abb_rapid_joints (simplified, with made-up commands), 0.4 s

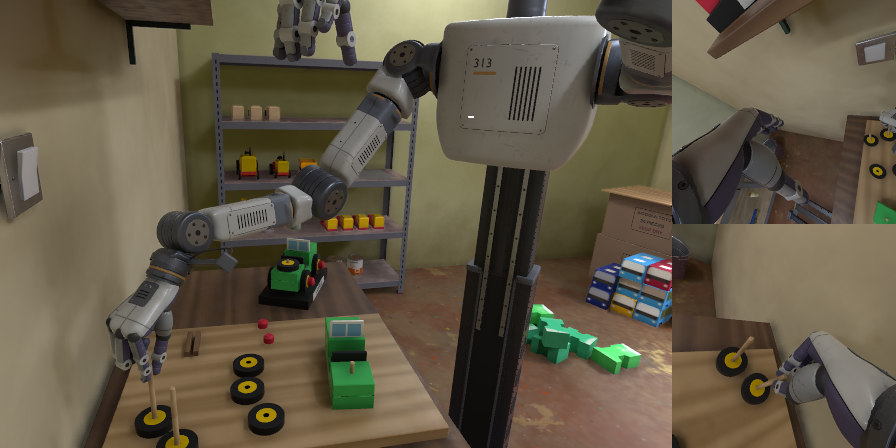R joints 34 17 -4 56 27 -53 -17, 694 -340 925, 4 0 -100, 99 12 4, 0, tips 15 34 125, 16 53 126, 6 43 74, -10 40 66, -21 39 59. L joints 101 1 -71 70 59 -97 63, 620 -80 1386, 0 0 -100, -100 0 0, 96, tips 15 12 123, 21 -106 124, 4 -106 125, -13 -107 122, -28 -104 102. Torso joints 890. Base. Camera 1033 210 1351, -80 -51 -30, -55 84 3
T_ROB_R: MoveAbsJ [33.9,17.4,-3.7,56.3,27.1,-52.7,-17.2], v10, fine, tool0;
T_ROB_R: g_MoveTo 0.0;
T_ROB_R: Set_thumb [14.8,33.8,125.0];
T_ROB_R: Set_index [16.5,53.2,126.0];
T_ROB_R: Set_middle [6.3,43.3,74.5];
T_ROB_R: Set_ring [-9.8,40.4,66.0];
T_ROB_R: Set_little [-21.2,39.2,59.5];
T_ROB_L: MoveAbsJ [101.0,0.6,-70.9,69.5,59.0,-96.8,62.6], v10, fine, tool0;
T_ROB_L: g_MoveTo 96.0;
T_ROB_L: Set_thumb [15.1,12.0,123.1];
T_ROB_L: Set_index [21.1,-105.7,124.2];
T_ROB_L: Set_middle [4.0,-106.2,125.3];
T_ROB_L: Set_ring [-12.5,-106.9,121.6];
T_ROB_L: Set_little [-28.1,-104.4,102.2];
Set_torso [890.1];
Set_base [0.0,0.0,0.0];

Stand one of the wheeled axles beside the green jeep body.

T_ROB_R: MoveAbsJ [32.7,17.9,-3.6,61.6,26.6,-56.6,-15.2], v60, fine, tool0;
T_ROB_R: Set_thumb [16.8,48.4,120.0];
T_ROB_R: Set_index [18.0,44.2,122.1];
T_ROB_R: Set_middle [6.3,43.3,69.7];
T_ROB_R: Set_ring [-9.8,40.4,61.4];
T_ROB_R: Set_little [-20.3,39.3,55.9];
T_ROB_L: MoveAbsJ [101.0,0.6,-70.9,69.7,59.0,-96.9,62.7], v10, fine, tool0;
